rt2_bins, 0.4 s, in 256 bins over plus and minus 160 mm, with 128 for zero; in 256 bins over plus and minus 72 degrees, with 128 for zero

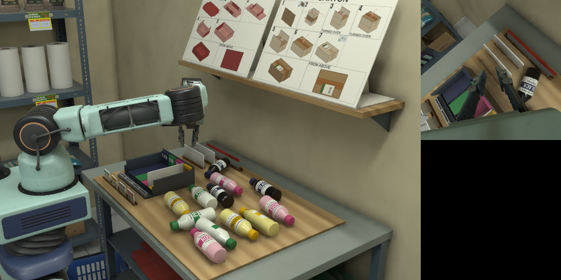R 615 266 127, 22 47 -86, 90 -44 -1, 30. Base. Camera -231 -1136 726, 53 78 -34, 83 -56 -1

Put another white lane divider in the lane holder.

0 162 145 115 137 123 166 200 128 128 128
